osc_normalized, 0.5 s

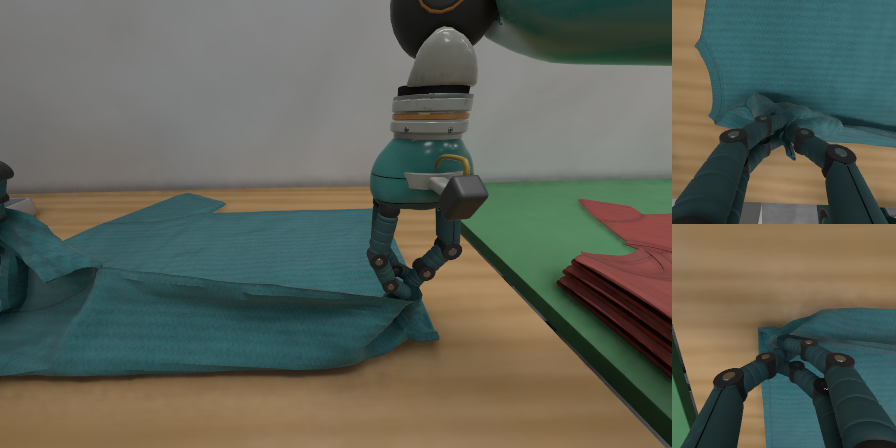R 402 -37 89, -9 -3 -100, -22 98 -1, 0, tips 0 -5 145, 12 7 147, -12 -6 143. L 368 417 160, 4 1 -100, 21 -98 0, 0, tips 0 8 146, 12 -4 148, -12 -5 147. Base. Head 8 30. Camera 198 13 271, 86 12 -50, 14 -99 0

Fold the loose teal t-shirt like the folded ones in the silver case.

[0.117, 0.018, -0.090, -0.046, 0.210, -0.013, 0.99, 0.000, 0.000, 0.000, 0.000, 0.000, 0.000, 0.000, 0.000, 0.000, 0.214, 0.040, -0.219, -0.045, 0.206, 0.008, 1.00, 0.000, 0.000, 0.000, 0.000, 0.000, 0.000, 0.000, 0.000, 0.000, 0.000, 0.000, 0.000, 0.000, 0.000]
